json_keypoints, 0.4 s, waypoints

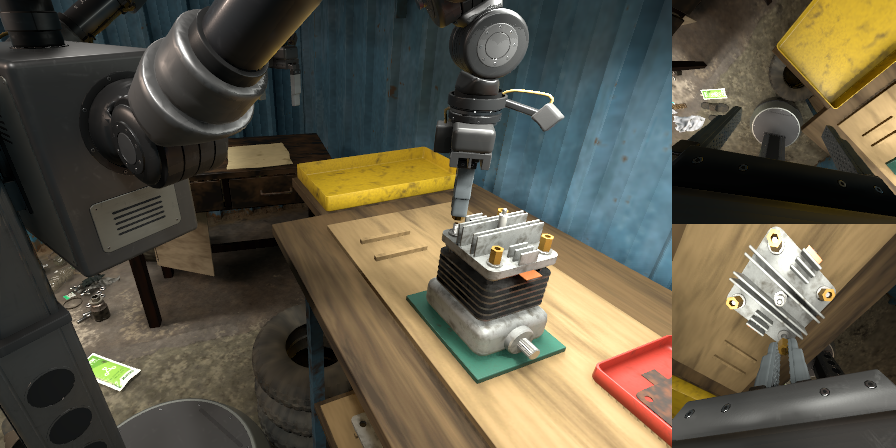R 330 -526 1054, 0 0 -100, -93 -38 0, 13. L 551 48 1102, 0 0 -100, 0 -100 0, 110. Camera -173 -690 1297, 70 53 -48, 61 -79 0
{"right": {"points": [330.6, -525.6, 1174.1, 345.4, -519.6, 1054.0, 314.8, -532.1, 1054.2]}, "left": {"points": [551.3, 48.1, 1221.9, 551.2, -16.9, 1101.8, 551.2, 113.1, 1101.9]}}

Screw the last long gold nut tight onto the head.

{"right": {"points": [330.8, -525.4, 1170.1, 339.8, -521.8, 1050.1, 321.3, -529.3, 1050.1]}, "left": {"points": [550.8, 48.1, 1221.9, 550.8, -16.9, 1101.9, 550.6, 113.1, 1101.9]}}
